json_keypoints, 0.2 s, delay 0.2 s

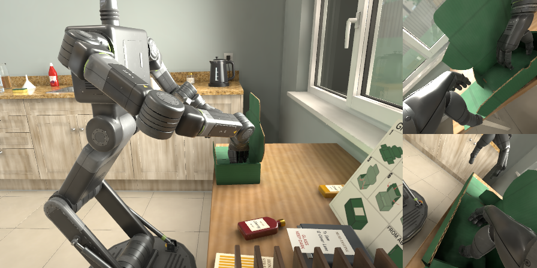R 428 -2 781, -1 -1 -100, -12 99 -1, 63, tips 15 8 124, 21 86 125, 4 86 125, -12 86 122, -28 100 104. L 337 183 863, 14 1 -99, -99 -7 -14, 80, tips 15 0 124, 21 -94 125, 4 -94 126, -13 -94 122, -28 -95 107. Base. Camera 525 -955 1216, -21 93 -29, 98 21 -3
{"right": {"points": [429.5, -0.6, 901.4, 433.4, -43.3, 781.7, 423.2, 39.6, 781.0], "thumb": [14.6, 7.7, 124.3], "index": [21.1, 86.1, 125.5], "middle": [3.9, 86.2, 125.1], "ring": [-12.2, 86.0, 121.7], "little": [-28.1, 100.3, 104.4]}, "left": {"points": [320.6, 182.0, 981.9, 287.8, 179.5, 856.2, 386.2, 186.1, 869.8], "thumb": [14.9, 0.5, 124.2], "index": [20.7, -93.8, 125.2], "middle": [4.3, -94.4, 125.6], "ring": [-12.7, -94.4, 121.7], "little": [-28.1, -95.1, 106.6]}, "base": [0.0, 0.0, 0.000]}

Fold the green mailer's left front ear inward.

{"right": {"points": [427.7, -1.1, 888.4, 432.1, -43.4, 768.7, 421.9, 39.1, 768.1], "thumb": [14.9, 7.7, 124.0], "index": [21.1, 86.3, 125.6], "middle": [4.2, 86.2, 125.2], "ring": [-12.1, 86.0, 121.7], "little": [-27.5, 94.4, 107.1]}, "left": {"points": [320.1, 185.2, 979.3, 287.2, 182.2, 853.6, 385.8, 189.2, 867.2], "thumb": [15.0, 0.4, 124.2], "index": [20.7, -93.6, 125.4], "middle": [4.3, -94.6, 125.4], "ring": [-12.6, -94.6, 121.7]}, "base": [0.0, -0.1, 0.000]}
